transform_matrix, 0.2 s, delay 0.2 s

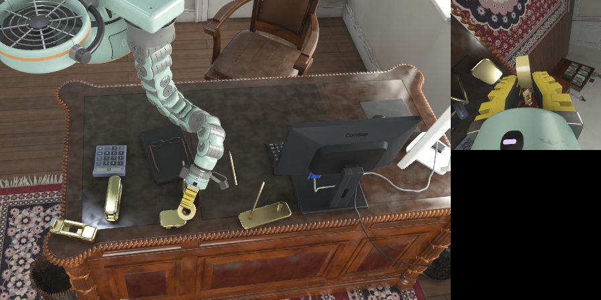R 531 -180 185, 7 -68 -73, 35 -67 66, 15. Camera 1015 -814 1503, -31 53 -79, 80 59 8
matrix: 0.935 0.347 0.072 0.531 0.300 -0.667 -0.682 -0.180 -0.189 0.659 -0.728 0.185; gripper: 0.015

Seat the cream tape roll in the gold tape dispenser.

matrix: 0.883 0.442 -0.154 0.467 0.242 -0.712 -0.659 -0.265 -0.401 0.545 -0.736 0.197; gripper: 0.007
